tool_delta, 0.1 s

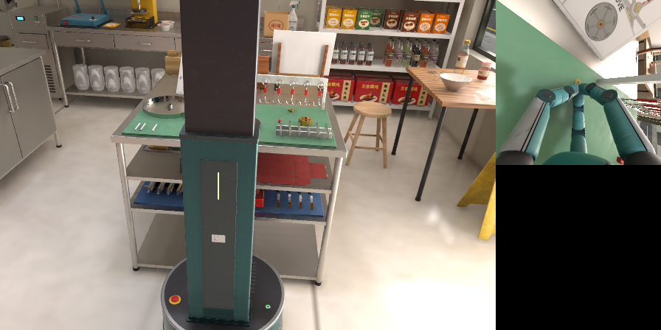R -65 721 1923, 44 62 65, 89 -39 -23, 0, tips 0 -7 153, 7 4 154, -7 4 153. Base. Camera 1558, 2 49 87, 100 -4 0

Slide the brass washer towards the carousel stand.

R504502510500500500500t500505498i494496497m506497497
